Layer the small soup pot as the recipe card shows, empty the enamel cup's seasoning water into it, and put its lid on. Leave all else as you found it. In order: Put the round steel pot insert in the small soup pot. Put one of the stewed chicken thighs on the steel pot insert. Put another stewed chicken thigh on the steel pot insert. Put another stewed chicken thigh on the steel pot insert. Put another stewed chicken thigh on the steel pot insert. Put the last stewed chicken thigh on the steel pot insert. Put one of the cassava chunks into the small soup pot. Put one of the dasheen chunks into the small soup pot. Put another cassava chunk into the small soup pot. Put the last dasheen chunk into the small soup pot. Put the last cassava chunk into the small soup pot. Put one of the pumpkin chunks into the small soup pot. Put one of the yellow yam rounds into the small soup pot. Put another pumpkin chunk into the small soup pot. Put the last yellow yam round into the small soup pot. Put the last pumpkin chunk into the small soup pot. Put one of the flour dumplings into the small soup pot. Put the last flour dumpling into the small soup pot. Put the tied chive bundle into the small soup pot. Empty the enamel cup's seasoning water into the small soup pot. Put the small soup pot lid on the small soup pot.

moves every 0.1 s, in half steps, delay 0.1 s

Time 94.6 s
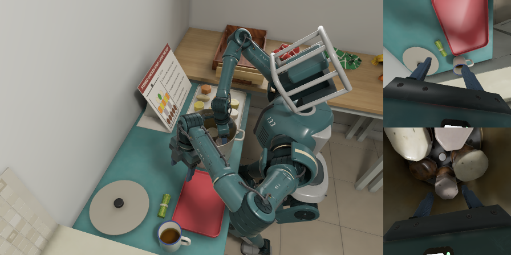C546 R543721447517598501493500600073e554631508 L497687377487598489565500424074e541641319

R499390502500504500500
R502392508502510500500
R510404531502518500500
R517422558502526500500
R525452584500532500500
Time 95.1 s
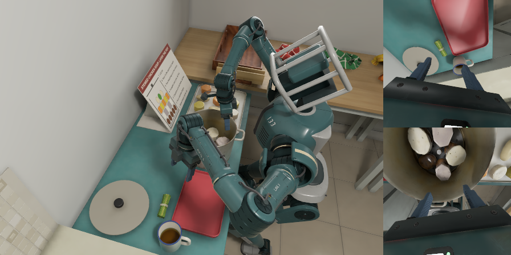C546 R544692452517599499505500600075e569620517 L497687377487598489565500424074e541641319

R530480602500532498500
R533498607500532498500e584518588
R533502607502532500500e588524581
R533506605502530500500e587536577
R531512608502530500500e580562581
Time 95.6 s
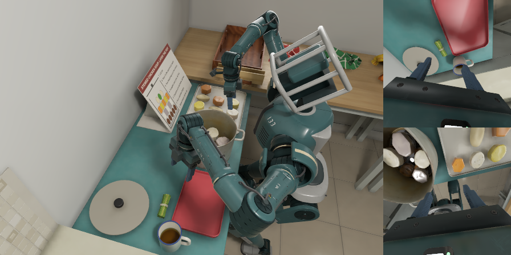C546 R553689479516599494533501594075e592626540 L497687377487598489565500424074e541641319

R528528604502532500500e574584580
R529544598502532500500e566602574
R526564586502532500500
R520582571502532500500e554598544
R515596550502530500500e541590531
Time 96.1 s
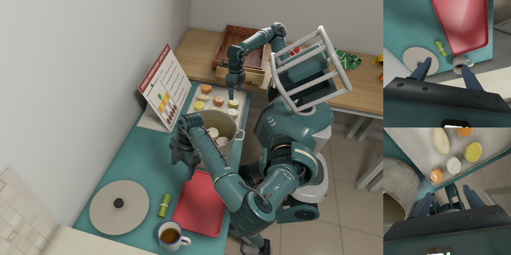C546 R560703503514598489559501581075e610650558 L497687378487598489565500424074e541641319

R508600533502526500500e526578520
R504586517502518500500e511556512
R502566508500510500500
R500536502500504500500
hold
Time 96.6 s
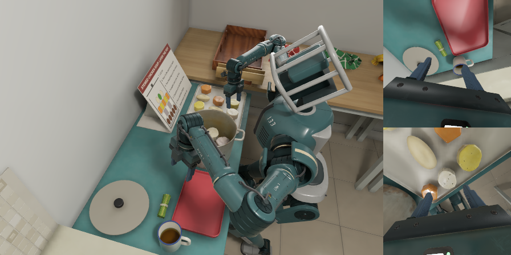C546 R561722508513598487570500572075e613664561 L497687378487598489565500424074e541641319

hold
hold
R502520500
R504540499
R504552499
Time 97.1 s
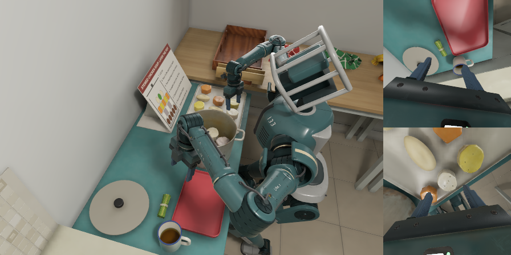C546 R562725508513598488570500572075e613664561 L497687377487598489565500424074e541641319

R504552501
R504546501
R504536499500500502495
R502522500e502514501
R500510500500500500495e500514502
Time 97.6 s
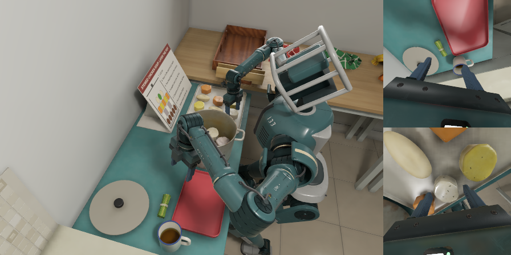C546 R563737508512599488570500572071e612667561 L497687378487598489565500424074e541641319

R500502500500500500495
R500500500
R500500500500500500495
R500500500500500500495
R500500500500500500495
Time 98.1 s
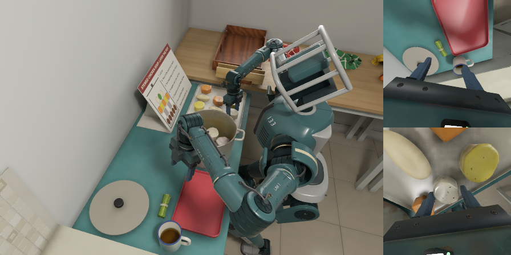C546 R562737508513598488570500572060e612669561 L497687377487598489565500424074e541641319

R500500500500500500495
R500500500500500500495
hold
R500500500500500500495
R500500500500500500504
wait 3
R500474500
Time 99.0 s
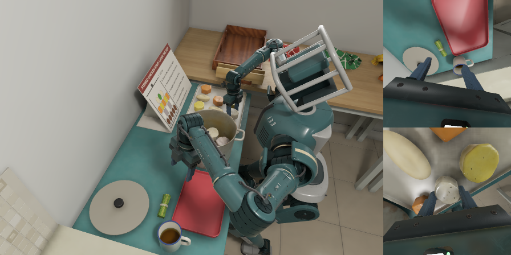C546 R562737508512599488570500572054e612669561 L497687377487598489565500424074e541641319

R500446498
R496416493500502500500
R495400487500506500500
R490390478500510500500
R487392466500512498500e467446490
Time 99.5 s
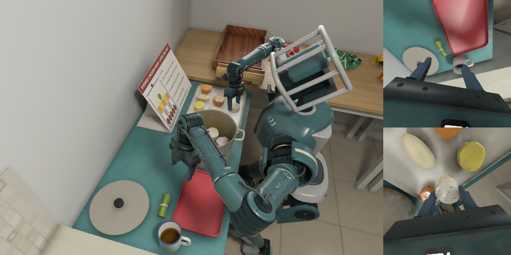C546 R562722506512599488571500570054e613666561 L497687378487598489565500424074e541641319

R481400451500514498500
R476406436500514498500
R470422423500514498500
R465440412498514500500e425426457
R462456400498514500500e420426446
